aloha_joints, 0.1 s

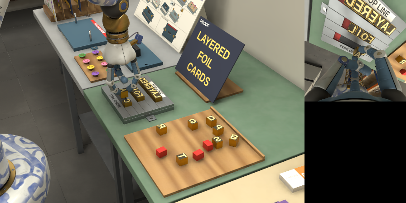R joints -15 35 -14 99 11 48 110, 538 40 56, 0 1 -100, -42 -91 -1, 28, tips 0 28 103, 17 8 148, -16 8 147. Torso joints 539. Base. Camera -186 -734 689, 62 56 -54, 65 -76 -4
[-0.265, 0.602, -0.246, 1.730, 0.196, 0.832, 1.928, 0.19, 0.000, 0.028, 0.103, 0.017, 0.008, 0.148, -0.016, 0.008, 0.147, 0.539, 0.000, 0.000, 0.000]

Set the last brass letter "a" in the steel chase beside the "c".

[-0.261, 0.603, -0.243, 1.737, 0.195, 0.824, 1.918, 0.09, 0.000, 0.028, 0.102, 0.006, 0.008, 0.144, -0.005, 0.007, 0.143, 0.539, 0.000, 0.000, 0.000]
